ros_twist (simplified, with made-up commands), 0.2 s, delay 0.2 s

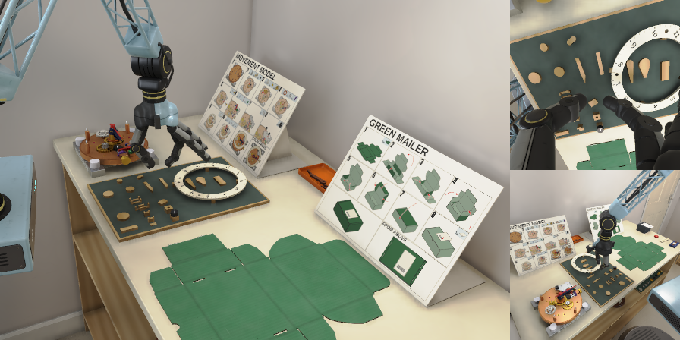R 483 294 115, 3 0 -100, 100 -9 3, 25, tips 0 -25 176, 30 124 157, 0 23 178, -30 124 157. Base. Camera 290 -1028 804, 29 83 -47, 95 -31 5

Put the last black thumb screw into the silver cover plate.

twist: {linear: {x: 0.019, y: -0.232, z: -0.012}, angular: {x: -0.03, y: -0.04, z: 0.67}}
gripper: {position: 0.025}
thumb: {thumb_x: 0.000, thumb_y: 0.000, thumb_z: 0.000}
index: {index_x: 0.000, index_y: 0.000, index_z: 0.000}
middle: {middle_x: 0.000, middle_y: 0.000, middle_z: 0.000}
ring: {ring_x: 0.000, ring_y: 0.000, ring_z: 0.000}
cmd_vel: {linear: {x: 0.000, y: 0.000}, angular: {z: 0.00}}
